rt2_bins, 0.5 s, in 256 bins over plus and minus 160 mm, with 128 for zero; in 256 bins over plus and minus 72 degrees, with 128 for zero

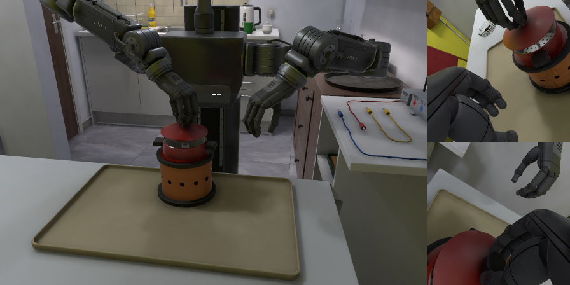R 428 20 213, 0 4 -100, 34 94 3, 20, tips 13 22 104, 18 54 106, 3 55 105, -10 48 103, -23 50 92. L 478 209 219, 0 0 -100, -37 93 0, 27, tips 13 -19 104, 18 -60 105, 3 -59 105, -10 -60 102, -23 -61 92. Base. Camera 1182 211 503, -90 -14 -41, -16 99 0

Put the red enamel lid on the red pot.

0 127 127 114 129 129 128 239 128 128 128 128 128 128 128 128 128 128 128 128 128 128 128 128 128 128 128 128 128 168 128 128 128 128 128 128 128 128 128 128 128 128 128 128 128 128 128 128
